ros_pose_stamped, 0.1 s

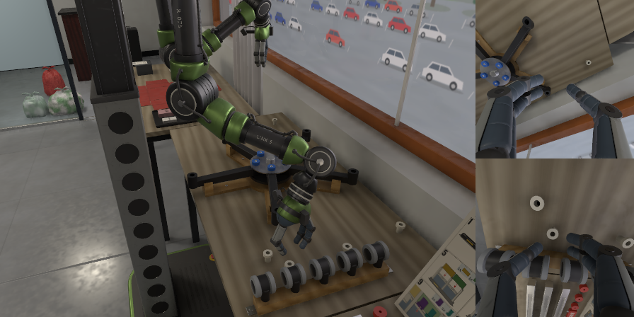R 239 -429 91, 0 0 -100, 97 25 0, 37, tips 0 -28 145, 12 26 147, -12 26 146. L 449 298 362, 0 0 -100, 58 81 0, 36, tips 0 27 145, 12 -25 146, -12 -26 146. Base. Camera -85 -1026 740, 26 83 -50, 95 -32 -3
right_pose: {position: {x: 0.2390, y: -0.4294, z: 0.0912}, orientation: {x: 0.614, y: 0.789, z: 0.002, w: 0.001}}
right_gripper: {position: 0.0367}
right_thumb: {thumb_x: 0.0000, thumb_y: -0.0275, thumb_z: 0.1451}
right_index: {index_x: 0.0115, index_y: 0.0263, index_z: 0.1467}
right_middle: {middle_x: -0.0115, middle_y: 0.0264, middle_z: 0.1463}
left_pose: {position: {x: 0.4491, y: 0.2979, z: 0.3618}, orientation: {x: 0.306, y: 0.952, z: -0.001, w: 0.002}}
left_gripper: {position: 0.0356}
left_thumb: {thumb_x: 0.0000, thumb_y: 0.0270, thumb_z: 0.1451}
left_index: {index_x: 0.0115, index_y: -0.0255, index_z: 0.1460}
left_middle: {middle_x: -0.0115, middle_y: -0.0259, middle_z: 0.1464}
base: {forward: 0.0000, left: 0.0000, turn_left: 0.000}

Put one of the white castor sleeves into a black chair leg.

right_pose: {position: {x: 0.2355, y: -0.4308, z: 0.0628}, orientation: {x: 0.613, y: 0.790, z: 0.002, w: 0.000}}
right_gripper: {position: 0.0368}
right_thumb: {thumb_x: 0.0000, thumb_y: -0.0277, thumb_z: 0.1451}
right_index: {index_x: 0.0115, index_y: 0.0271, index_z: 0.1466}
right_middle: {middle_x: -0.0115, middle_y: 0.0263, middle_z: 0.1461}
left_pose: {position: {x: 0.4492, y: 0.2979, z: 0.3618}, orientation: {x: 0.306, y: 0.952, z: -0.001, w: 0.002}}
left_thumb: {thumb_x: 0.0000, thumb_y: 0.0269, thumb_z: 0.1452}
left_index: {index_x: 0.0115, index_y: -0.0258, index_z: 0.1461}
left_middle: {middle_x: -0.0115, middle_y: -0.0255, middle_z: 0.1464}
